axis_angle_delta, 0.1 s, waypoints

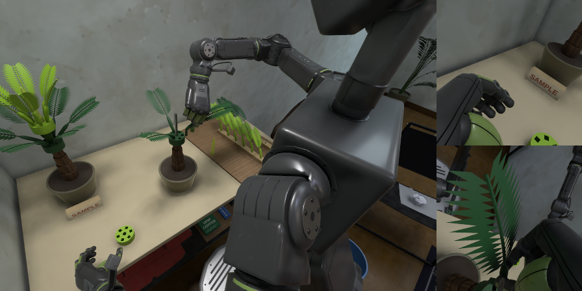R 411 -21 331, 30 10 -95, -78 60 -18, 1, tips 16 34 124, 17 56 125, 7 45 62, -10 43 56, -22 42 51. L 394 375 86, 52 -63 -58, -77 -64 0, 58, tips 15 -11 124, 21 -83 126, 4 -83 125, -13 -84 122, -28 -85 109. Base. Camera 28 416 745, 40 -64 -66, -80 -60 9

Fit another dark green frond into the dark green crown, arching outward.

right position: 1.0 2.3 0.0; rotation: -0.02 -0.02 1.00 4.2; gripper: 0.0; thumb: 0.1 1.0 -0.3; index: 0.1 -1.0 -0.4; middle: 0.0 0.0 0.0; ring: 0.0 -0.1 0.1; little: 0.1 0.0 0.0
left rotation: -0.57 -0.82 -0.04 0.5; gripper: 5.9; thumb: 0.0 0.0 0.0; index: 0.0 0.0 0.0; middle: -0.1 -0.1 0.0; ring: 0.0 0.0 0.0; little: 0.0 -0.1 0.0
base: 0.0 0.0 0.0
